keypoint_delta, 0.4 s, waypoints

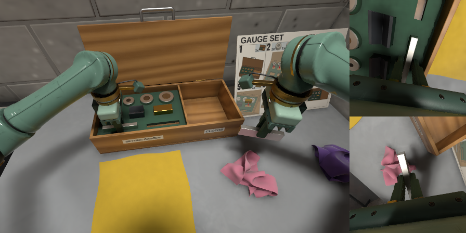R 231 362 256, -1 100 0, 21 0 98, 13. L -176 429 323, 1 100 -1, 15 -1 -99, 20. Base. Head 0 50. Camera 520, 0 77 64, 100 0 0

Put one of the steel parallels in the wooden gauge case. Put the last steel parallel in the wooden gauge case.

R500499500502500512497499487 L495442499500500501500500501 B500500500
